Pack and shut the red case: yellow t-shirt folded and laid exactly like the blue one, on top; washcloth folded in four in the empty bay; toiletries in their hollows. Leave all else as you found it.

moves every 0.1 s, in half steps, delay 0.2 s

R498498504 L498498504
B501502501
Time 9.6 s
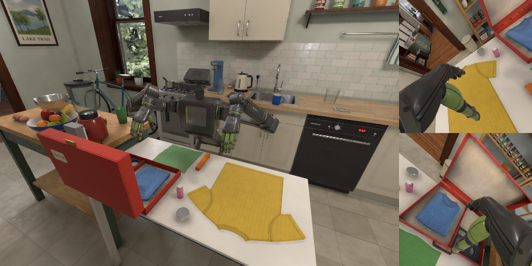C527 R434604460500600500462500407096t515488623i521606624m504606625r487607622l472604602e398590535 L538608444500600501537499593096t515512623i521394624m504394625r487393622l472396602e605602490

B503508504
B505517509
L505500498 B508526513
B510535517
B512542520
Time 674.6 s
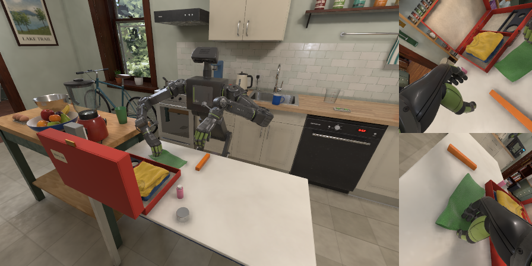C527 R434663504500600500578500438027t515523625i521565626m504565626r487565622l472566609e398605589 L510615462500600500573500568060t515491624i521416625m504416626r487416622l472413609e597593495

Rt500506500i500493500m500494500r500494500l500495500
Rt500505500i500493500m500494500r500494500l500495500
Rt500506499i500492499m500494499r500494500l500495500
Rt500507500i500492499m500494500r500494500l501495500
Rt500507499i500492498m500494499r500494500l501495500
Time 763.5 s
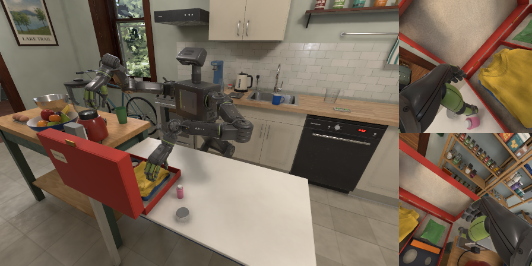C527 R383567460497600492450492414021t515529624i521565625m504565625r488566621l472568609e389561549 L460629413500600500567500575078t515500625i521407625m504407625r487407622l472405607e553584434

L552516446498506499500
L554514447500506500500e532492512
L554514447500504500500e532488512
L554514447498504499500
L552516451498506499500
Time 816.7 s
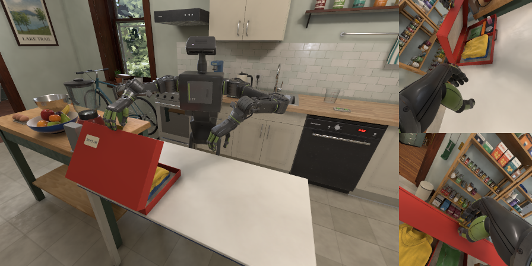C527 R411585438486594470459467415022t515528624i521565625m504565625r488566622l472568609e382568532 L527605435500600500598500520046t515484625i521423625m504422625r488422622l473421610e609569483

R495498467497498501500 B485507494
R493496466497498501500 B485507494
R493496466500496500500 B485507494
R493496466 B485507494
R493498466 B485506494
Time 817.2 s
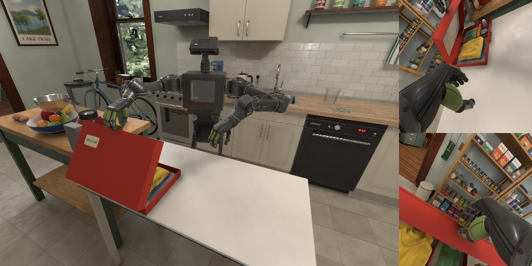C527 R410585438486594470459467415022t515528624i521565625m504565625r488566622l472568609e389568537 L529605442500600500598500517046t515484625i521423625m504422625r488422622l473421610e612569488

R495496467497498501500 B485506494
R493496471 B486506494
R493498471500498500500 B487506494
R495498472500498500500 B487506495
R496498474 B488505496
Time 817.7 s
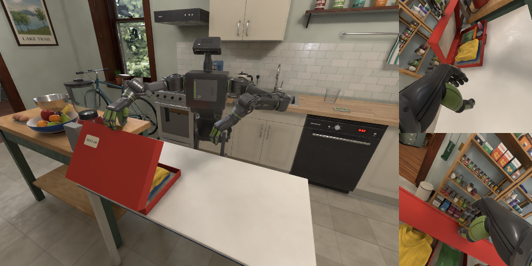C527 R410585438485594470459467415022t515528624i521565625m504565625r488566622l472568609e397568541 L531604449500600500599500515046t515484625i521423625m504422625r488422622l473421610e615569493

R494496478498498499500 B489505496
R494496480e509490484 B490504496
R495498482500498500500e508490486 B491504496
R497496486499498502500 B492503497
R497496486 B494503497
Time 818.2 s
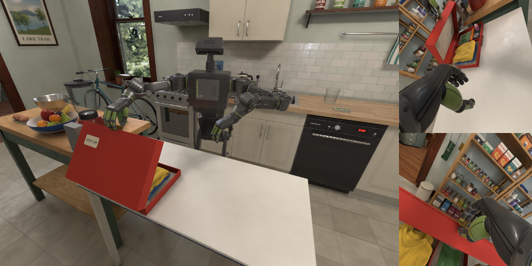C527 R410585438486594470459467415022t515528624i521565625m504565625r488566622l472568609e403567544 L533605454500600500599500514046t515484625i521423625m504422625r488422622l473421610e618570497

R498496490 B495502498
R499498493 B496502498
R499498497
hold
Rt499501500
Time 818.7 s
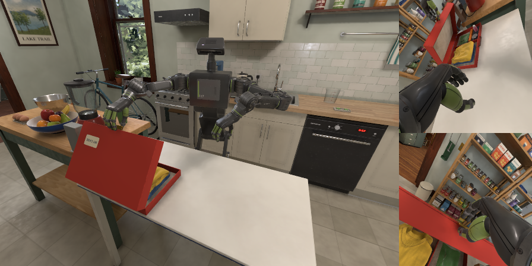C527 R410585438485594470459467415022t515528624i521565625m504565625r488566622l472568609e407567546 L534605456500600500599500513046t515484625i521423625m504422625r488422622l473421610e619570499

R500498500
hold
hold
hold
R507498510
R511502516497500501500
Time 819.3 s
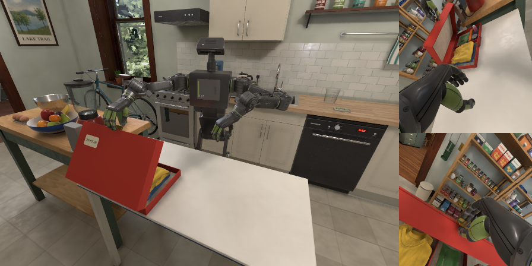C527 R410585438485594470459467415022t514528625i521565625m504565625r488566622l472568609e407567545 L534605456500600500599500513046t515484625i521423625m504422625r488422622l473421610e619570499

R513504521495500502500t501501499
R512508523495500502500
R511510525495500502500
R512512527495500502500
R513516530492500503500
